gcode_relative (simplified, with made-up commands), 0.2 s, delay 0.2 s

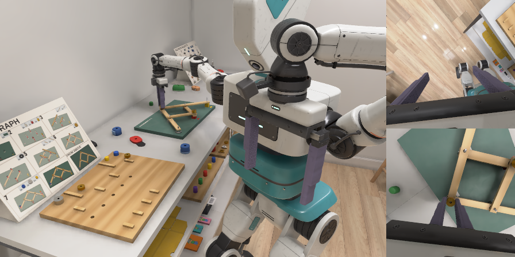R 1 -827 846, -1 1 -100, 17 99 1, 25. L 349 268 1107, 0 0 -100, 0 -100 0, 128. Base. Camera 749 570 1442, -51 -74 -43, -82 57 -2

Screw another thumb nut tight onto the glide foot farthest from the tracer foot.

T1 G91 G1 X-0.1 Y0.6 Z-0.2 A0.2 B0.1 C-22.9 S0.4
